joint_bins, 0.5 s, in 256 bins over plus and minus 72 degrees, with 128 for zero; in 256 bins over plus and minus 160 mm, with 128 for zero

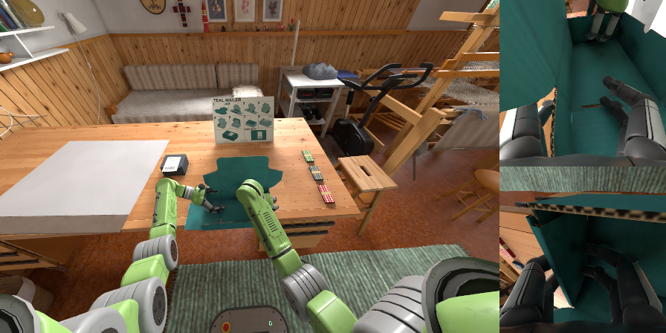R joints -24 -11 54 65 15 -123 -32, 523 -123 883, 29 -37 -88, 2 92 -38, 5, tips 19 -14 145, 18 7 140, -18 3 140, -18 -17 146. L joints 14 25 17 43 107 -126 26, 571 93 889, -2 -89 -45, -99 8 -12, 58, tips 18 37 147, 18 -37 147, -18 -37 147, -18 37 147. Torso joints 721. Base. Head -4 45. Camera 107 -6 1576, 71 -5 -70, -7 -100 0

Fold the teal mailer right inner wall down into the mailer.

128 128 128 128 128 128 128 0 128 125 130 128 130 129 128 131 130 128 122 131 128 128 128 128 128 128 128 86 128 128 128 128 128 128 128 128 128 128 128 128 128 128 128 128 128 128
